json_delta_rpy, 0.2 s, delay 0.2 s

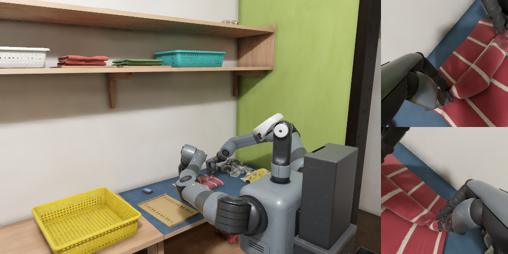R 672 -319 48, 12 -2 -99, 99 -8 12, 0, tips 15 38 125, 24 50 125, 6 51 125, -13 48 121. L 701 -154 47, -6 2 -100, -90 42 6, 0, tips 17 -37 124, 24 -52 125, 6 -50 126, -13 -48 121. Base. Camera -389 834 663, 72 -67 -20, -69 -73 -2

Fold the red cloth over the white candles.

{"right": {"position": {"x": 5.3, "y": -1.1, "z": -1.2}, "rotation": {"roll": -0.3, "pitch": -0.9, "yaw": -0.4}}, "left": {"position": {"x": 3.5, "y": 0.3, "z": -1.4}, "rotation": {"roll": 0.3, "pitch": -0.8, "yaw": 0.0}}}
